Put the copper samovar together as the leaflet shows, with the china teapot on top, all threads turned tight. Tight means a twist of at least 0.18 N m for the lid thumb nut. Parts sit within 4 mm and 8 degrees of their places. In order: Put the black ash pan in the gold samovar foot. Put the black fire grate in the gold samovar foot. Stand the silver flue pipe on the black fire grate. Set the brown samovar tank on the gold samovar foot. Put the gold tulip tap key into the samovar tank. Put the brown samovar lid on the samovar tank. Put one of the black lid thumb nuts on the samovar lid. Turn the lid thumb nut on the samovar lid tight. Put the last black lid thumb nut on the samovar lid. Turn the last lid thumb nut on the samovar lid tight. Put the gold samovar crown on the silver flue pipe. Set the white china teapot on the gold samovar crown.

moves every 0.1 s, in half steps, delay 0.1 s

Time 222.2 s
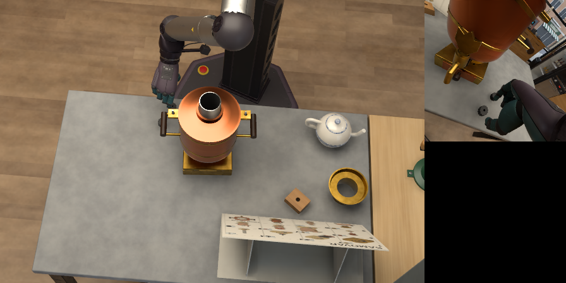C565 R482929492500600500481500402026t515518625i515575626m506544575r490540567l479539560e523814475

R500548498
R500552498e496544513
R500550500
R500544502
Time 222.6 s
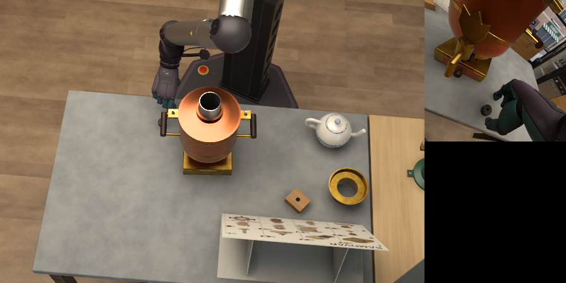C565 R482936491500600500482500402026t515518625i515575626m506544575r490540567l479539560e522818476

R500536502
R500530502
hold
R500512502
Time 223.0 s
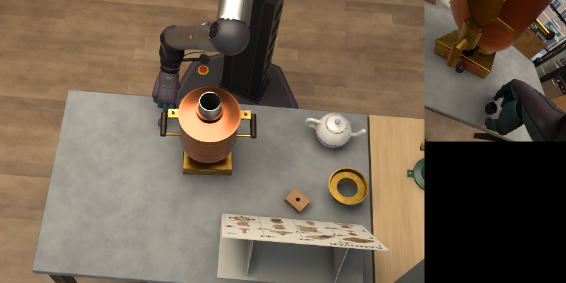C565 R482941491500600499482499402026t515518625i515575626m506544575r490540567l479539560e522823478

hold
hold
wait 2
Rt500506500i500495500
hold
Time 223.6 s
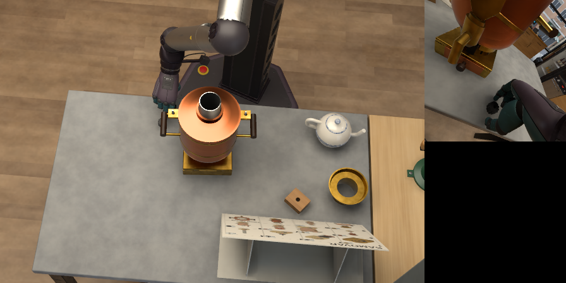C565 R482943491500600500482500402026t515518625i515575626m506544575r490540567l479539560e522824478

Rt500506500i500495500
Rt500505500i500495500
Rt500505500i500495500
Rt500505500i500495500
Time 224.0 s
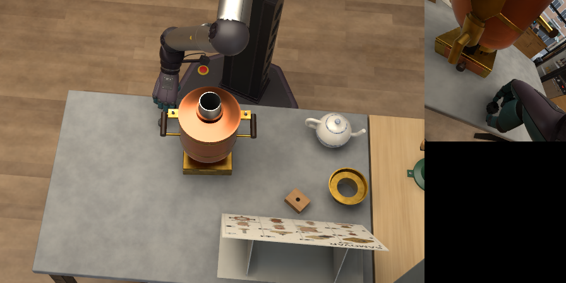C565 R482942491500600500482499402017t515525625i516570626m506544575r490540567l479539560e522824478

Rt500505500i500494500
Rt500501499i500498499
Rt500507498i500493498m500500498r500500498l500500499
Rt501513496i502487496m500500497r500500497l500500497
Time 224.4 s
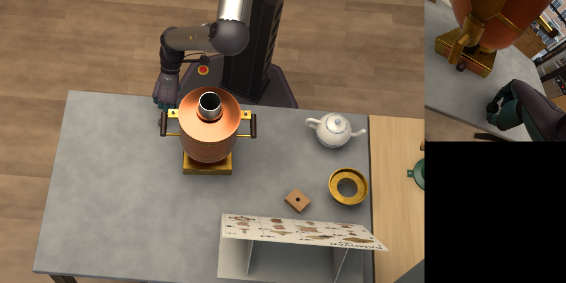C565 R482942491500600500482499402012t515527625i515566626m506544575r490540567l479539560e522824478

R498498502t501517495i502485495
Rm500500497r500500497l501500497
Ri502485495m500500497r500500497l501501497
Rt501513497i502488497m500500497r500500497
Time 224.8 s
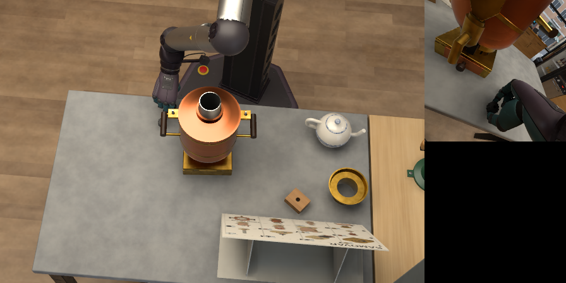C565 R482942491500600500482499402010t515529624i515564625m506544571r490540563l479539556e521824478

Rt501508498i501492498m500500497r500500497l500500498
Rt501507499i501494499m500500497r500500497l500500498
Rm500500497
Rm500500497r500501498l500501499
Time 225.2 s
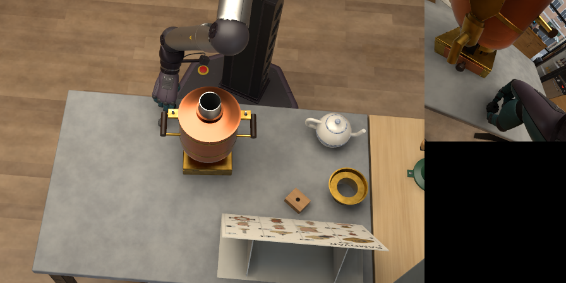C565 R482942491500600500482499402011t515529624i515565625m507544567r490540559l479540553e521824478

Rt500507498l500501499
hold
Rm500501499r499502499
hold
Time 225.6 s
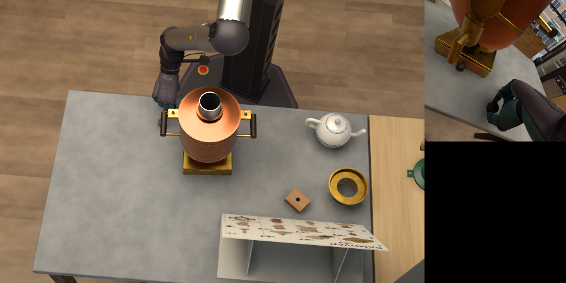C565 R482942491500600500482499402011t515529624i515566626m507544565r490541558l479541552e521824478

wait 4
R500474502
R502448500
R506418497e518434476
R511398494500502500500e526420475
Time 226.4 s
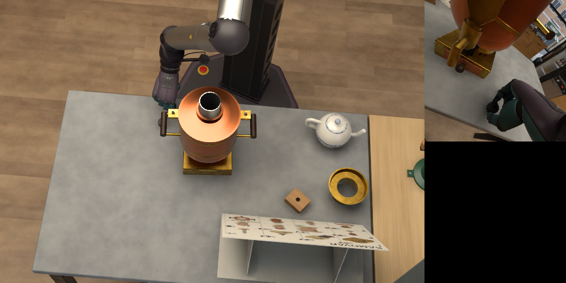C565 R482940491500600500482499402011t515529624i515566626m507545564r490542557l478541552e522822478

R515380491500506500500e534400474
R520368488500508498500i501491498e538382475
R524360486500510498500t501509498i501490497l500501500e543368480
R525356483500510498500t501511497i501488496m500500499r500501499l500501499
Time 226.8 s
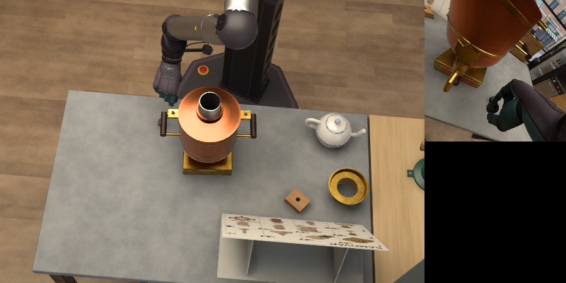C565 R484923490499600500480499402011t515529624i515565626m507545564r490542557l478541552e526808474

R525352483500510500500t501513496i502487496e555352499
R525352483500510500500t501514496i502487496e559346510
R526350485500510500500t501516496i502485496e563340523
R528350485500510500500r500500499e564332540
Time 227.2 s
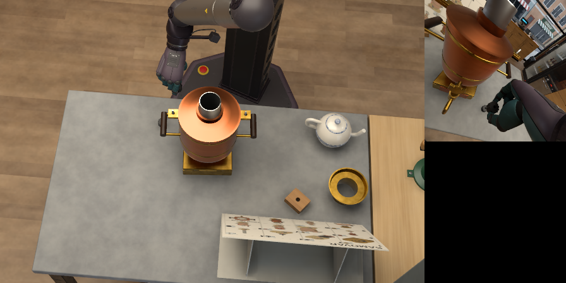C565 R488901487499600499475499403011t515529624i515564625m507545563r490543556l478542551e534786473

R528350485500510500500e565326558
R526350485500510500500e565320578
R526352485500512498500e562318601
R526352485500512498500t501513496i502486496e559316626
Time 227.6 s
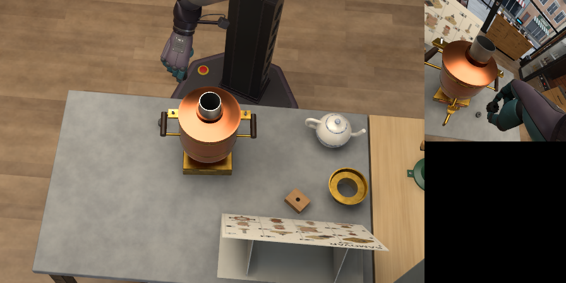C565 R492878484499600499470499405010t515530624i515565625m507545563r490543556l478542551e544761480

R533356480500512498500t501512497i502487496e557320652
R540366475500510500500t501510497i502489497
R549386469500510500500t501508498i502490498
R560410461500510500500t500507498i501492498
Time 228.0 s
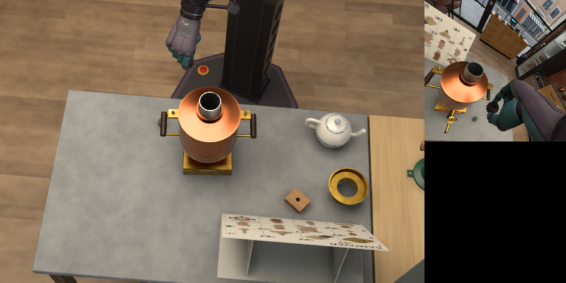C565 R497856480500600499464499407010t515529624i515565625m507545563r490543556l478542551e553733500

R571440451500510500500i501493498
R583466441500510500500t501507498r500500501
R596496432500510500500m500500501e569504537
R605520427502510500500l501500501e592532502
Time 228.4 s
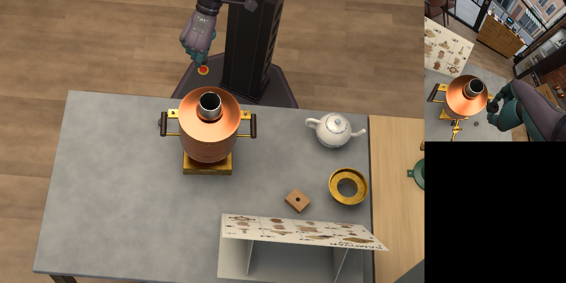C565 R507845474499600499459499409011t515529624i515565625m507545563r490543556l478542551e558720521

R609548426500510500500e609562473
R603570429500512500500e614584458
R592586437500510500500
R578590448500510500500
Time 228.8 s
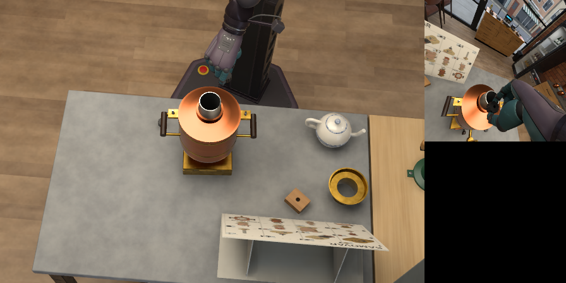C565 R523850462499600500454500411011t515529624i515565625m507545564r490543557l479542552e572726520

R560588461500508500500
R544580472t500508498i501492498
R527568483498504500500
R513556492t500507498i501493498
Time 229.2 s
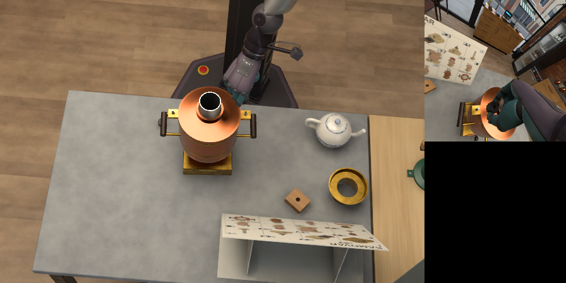C565 R534864455499600501450500413011t515529624i515565625m507545564r490543557l479542552e585741513

R504536499
R500520502
hold
hold
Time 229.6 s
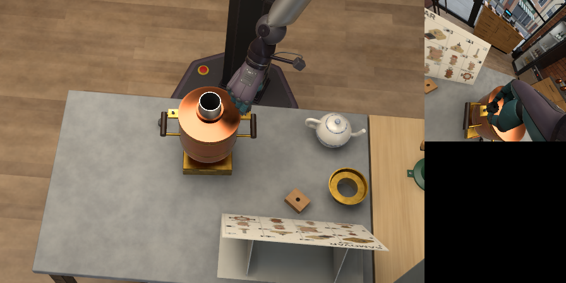C565 R535871453499600500449499414011t515529624i515565625m507545564r490543557l479542552e590749509

hold
hold
hold
Re478484492
Re463472486
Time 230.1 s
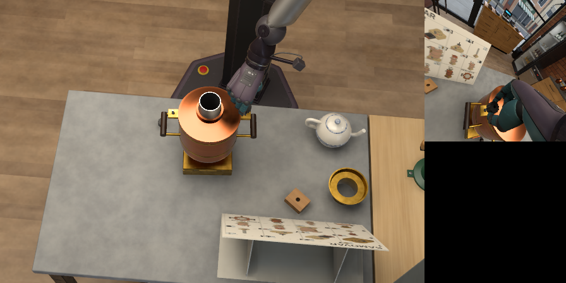C565 R535871453499600500449499414011t515529624i515565625m507545564r490543557l479542552e590749509

Re452466482
Re451466484
Re451468484
Re449470485
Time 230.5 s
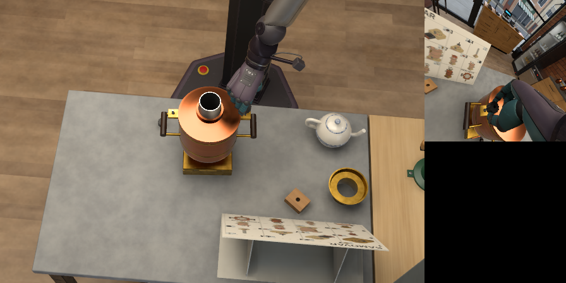C565 R535871453499600500449499414011t515529624i515565625m507545564r490543557l479542552e585745507

R501498504e447472485
Re443472486
Re438472484
Re432472484
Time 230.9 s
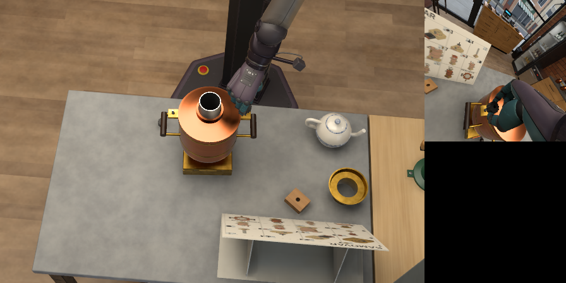C565 R536871453499600500449499414011t515529624i515565625m507545564r490543557l479542552e576741505

Re426474483
R498498502e420476482
Re428480484
hold
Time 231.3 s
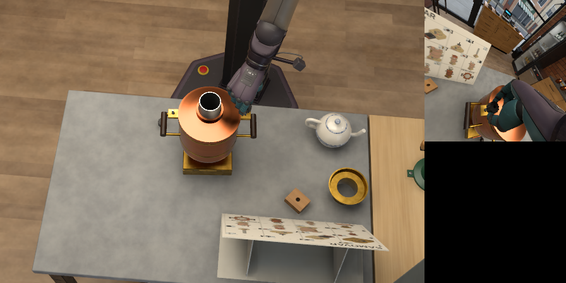C565 R535871453499600500449499414011t515529624i515565625m507545564r490543557l479542552e566737502

hold
hold
hold
hold
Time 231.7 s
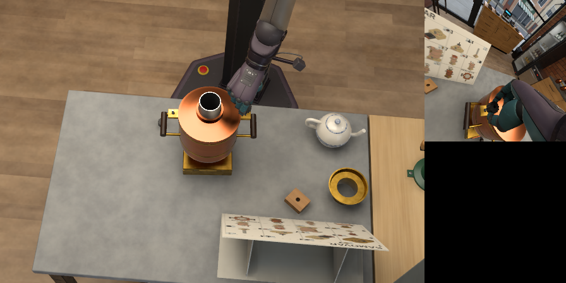C565 R535871453499600500449499414011t515529624i515565625m507545564r490543557l479542552e560735500

hold
R498500502
R500504502500500498500
R500510502t502507499
R500514502
R498516502
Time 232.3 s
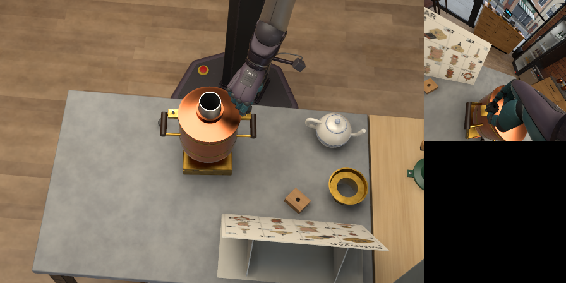C565 R536872453499600500449499414011t515528624i515565625m507545564r490543557l479542552e559736500

R500516502
R500514502
R500514502
R501516504
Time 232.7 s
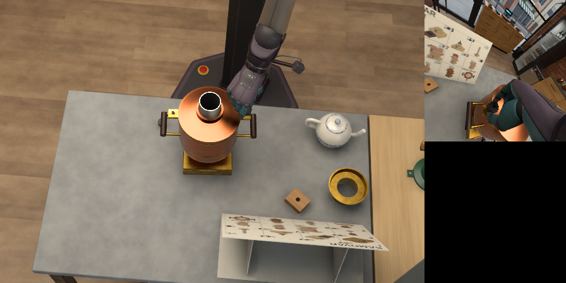C565 R536874453500600500449499414011t516529624i515565625m507545564r490543557l479542552e559738498

R499516504
R499496504t500509498i501491498
Rm500500499r500500499
Rl500500499
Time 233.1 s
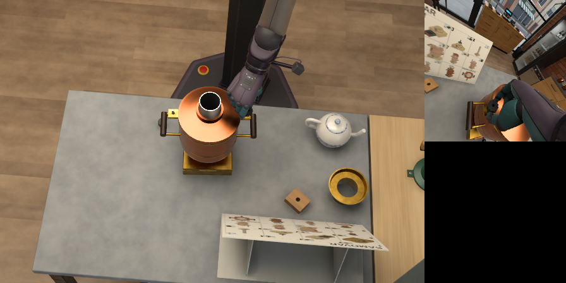C565 R536875453500600499449499414011t516529624i515565625m507545564r490543557l479542552e558739496

Ri502490498
hold
hold
Rt500506499i501492498
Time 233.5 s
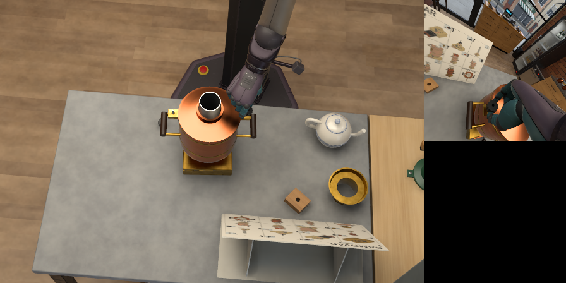C565 R536875453500600500449499414011t515529624i516565626m507545563r490543556l478542551e558738497

R497498505m500500501l500500501
R495498505r500500501
Rt500506498
hold
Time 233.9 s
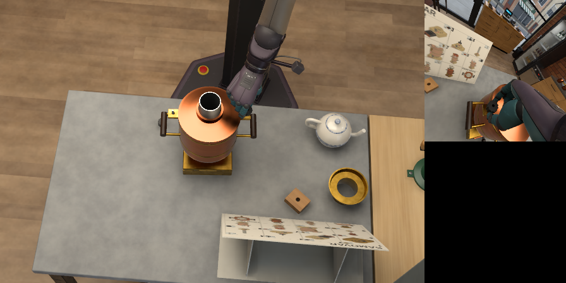C565 R535875453500600500449499414011t515529625i516565626m507545564r490543557l478542552e558738497

R497498505
hold
hold
R497500505
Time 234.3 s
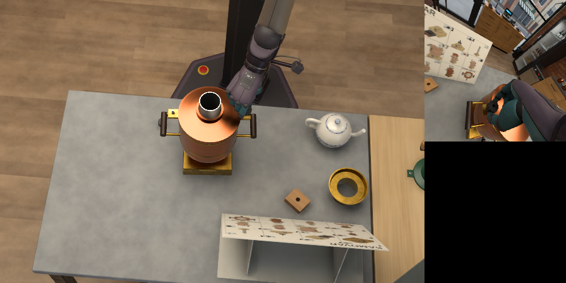C565 R535875453500600500449499414011t515529624i516565626m507545564r490543557l478542552e558738497

Rt500507499
R497504505t500509498i501490497r500500499
R497504505t500507499i500492498m500500499
R499506504i500493498
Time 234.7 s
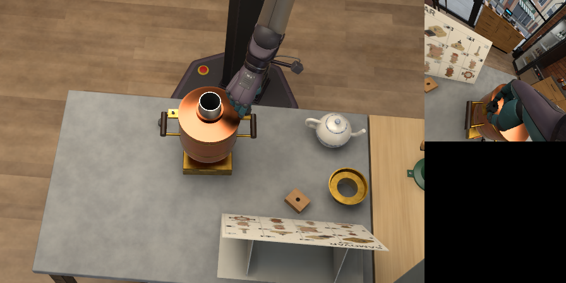C565 R535875453500600500449499414010t515529624i516565625m507545564r490543557l478542552e557738497

R499508504t500508498i501492498
Rt500506498i501493498
Rm500500501
hold
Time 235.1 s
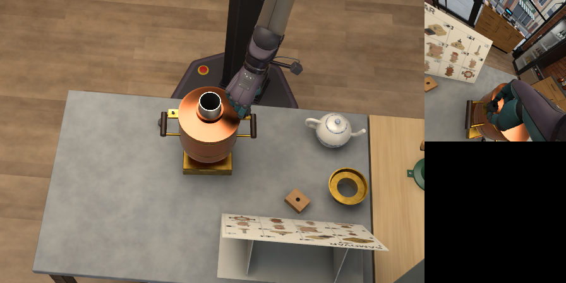C565 R535876454500600500449499414010t516529624i515565625m507545563r490543557l478542552e557739496

hold
Rt500504499i501495499
Rt500501500i500498500
Rt500499500i500501500
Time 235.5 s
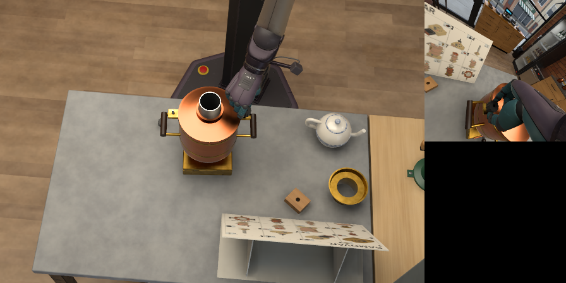C565 R535877454500600500449499414011t516529624i515565625m507545564r490543557l478542552e557739496

Rt500497500i500503500
Rt500496500i500503500
hold
Rm500499502r500499502l500500501
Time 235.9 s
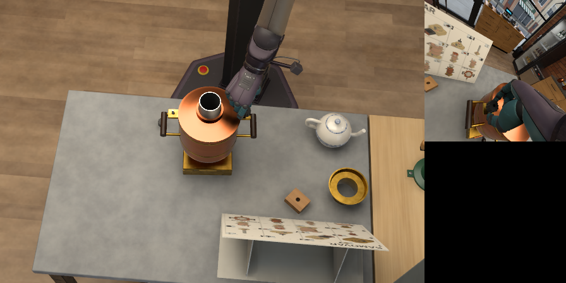C565 R535877454500600500449500414015t515526624i515568625m507545564r490543557l478542552e557739496

Rt500498500m500499505r500499504l501498503
Ri500501500m500500506l501497504
Rr500497504l501498505
Rm499501504r500498504l500500503
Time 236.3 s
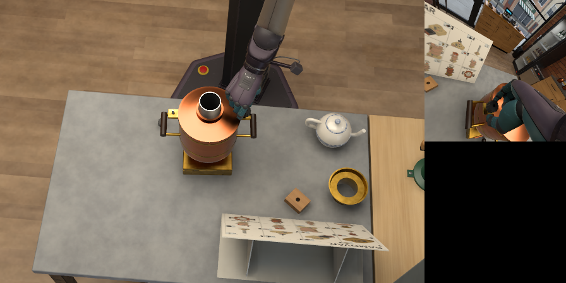C565 R535877454500600500449500414018t515524624i515570626m507544569r490541560l479539555e557739496

Rl500501503
Rr500500502l500500502
Rm500500502r500500502
hold
Rr500501501
R500498502m500499501r500501501
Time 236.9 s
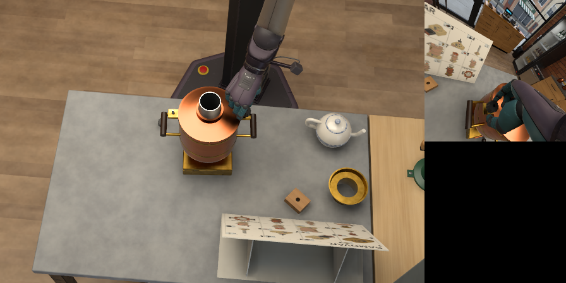C565 R535877454500600500449499414018t515524624i515570626m506544573r490540565l478539559e557739496

R502496500
R504496499
R506494499m500500501
hold
hold
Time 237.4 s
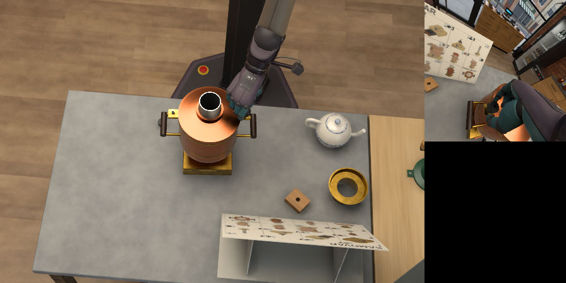C565 R536876453500600500449500414018t515524624i515570626m506543574r490540566l478539559e558739496

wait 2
Rt500504500i500494500
hold
Rt500504500i500494500
Rt500504500i500499499
